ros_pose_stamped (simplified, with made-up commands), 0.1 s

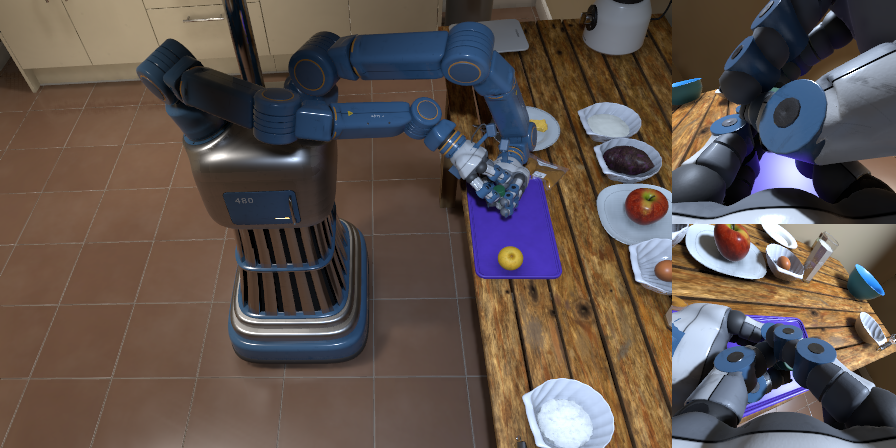R 278 557 126, 50 74 -45, 85 -32 41, 0, tips 0 -11 115, 18 -6 112, -20 24 117. L 284 552 85, 92 -39 2, -38 -92 -12, 8, tips 0 6 117, 13 -24 124, -17 -25 124. Camera 1139 318 1035, -64 -9 -76, -4 100 -9
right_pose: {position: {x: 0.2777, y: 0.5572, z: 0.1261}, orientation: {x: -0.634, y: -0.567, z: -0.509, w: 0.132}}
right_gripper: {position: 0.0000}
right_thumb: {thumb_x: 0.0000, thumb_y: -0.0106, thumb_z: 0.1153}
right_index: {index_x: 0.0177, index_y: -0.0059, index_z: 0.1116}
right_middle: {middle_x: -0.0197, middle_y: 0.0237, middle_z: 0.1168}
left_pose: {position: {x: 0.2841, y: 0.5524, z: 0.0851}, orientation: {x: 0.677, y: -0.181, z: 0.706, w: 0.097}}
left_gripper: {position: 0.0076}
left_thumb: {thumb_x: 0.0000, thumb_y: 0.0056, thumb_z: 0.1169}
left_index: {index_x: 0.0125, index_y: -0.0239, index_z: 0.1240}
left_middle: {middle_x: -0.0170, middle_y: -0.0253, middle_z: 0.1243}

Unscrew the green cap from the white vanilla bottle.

right_pose: {position: {x: 0.2780, y: 0.5543, z: 0.1248}, orientation: {x: -0.539, y: -0.660, z: -0.494, w: 0.171}}
right_thumb: {thumb_x: -0.0020, thumb_y: 0.0063, thumb_z: 0.1023}
right_index: {index_x: 0.0147, index_y: -0.0111, index_z: 0.1073}
right_middle: {middle_x: -0.0093, middle_y: 0.0014, middle_z: 0.1044}
left_pose: {position: {x: 0.2830, y: 0.5529, z: 0.0856}, orientation: {x: 0.676, y: -0.181, z: 0.707, w: 0.097}}
left_gripper: {position: 0.0000}
left_thumb: {thumb_x: 0.0000, thumb_y: -0.0271, thumb_z: 0.0810}
left_index: {index_x: 0.0095, index_y: 0.0044, index_z: 0.1105}
left_middle: {middle_x: -0.0089, middle_y: 0.0109, middle_z: 0.1054}
